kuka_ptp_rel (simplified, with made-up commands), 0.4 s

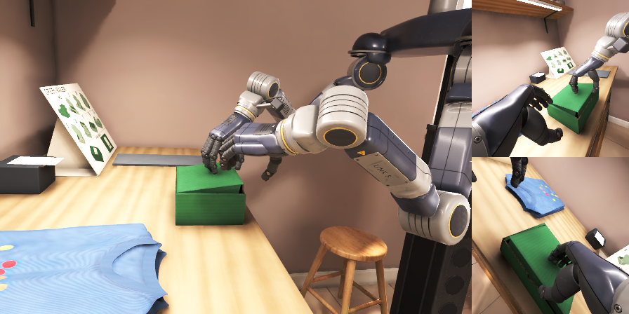R joints 19 47 -54 93 28 -85 23, 539 -44 105, -3 -1 -100, 93 36 -3, 55, tips 14 12 124, 21 83 125, 4 81 125, -13 82 122, -28 84 109. L joints 30 34 -13 88 68 -91 -24, 528 164 165, -2 -58 -82, -79 51 -34, 54, tips 15 -12 125, 21 -82 126, 4 -81 126, -13 -81 122, -28 -83 109. Torso joints 555. Base. Camera 687 776 331, -20 -95 -23, -98 19 7

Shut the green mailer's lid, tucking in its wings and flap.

R: PTP_REL {A1 -0.63, A2 -0.97, A3 -0.57, A4 0.81, A5 0.97, A6 -4.49, A7 1.19}
R: GRIP(52.7)
R: SET_thumb({thumb_x 1.4, thumb_y -1.0, thumb_z 0.1})
L: PTP_REL {A1 0.03, A2 -0.07, A3 0.01, A4 0.14, A5 0.01, A6 -0.05, A7 0.03}
L: GRIP(53.6)
